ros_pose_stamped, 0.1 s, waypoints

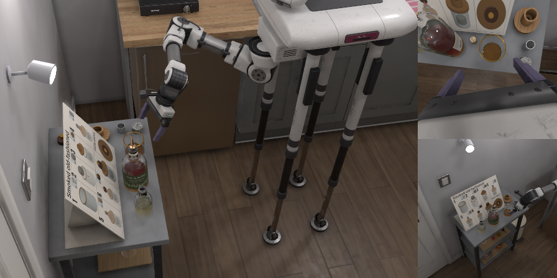R 739 184 146, 47 5 -88, 24 -97 7, 110. Base. Camera 941 1514 1488, -21 -66 -72, -96 27 4
pose: {position: {x: 0.7389, y: 0.1835, z: 0.1459}, orientation: {x: 0.962, y: 0.127, z: 0.241, w: 0.004}}
gripper: {position: 0.1100}
base: {forward: 0.0000, left: 0.0000, turn_left: 0.000}

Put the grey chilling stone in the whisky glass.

pose: {position: {x: 0.7461, y: 0.0984, z: 0.1159}, orientation: {x: 0.977, y: 0.187, z: 0.101, w: 0.001}}
base: {forward: 0.0004, left: 0.0000, turn_left: 0.000}
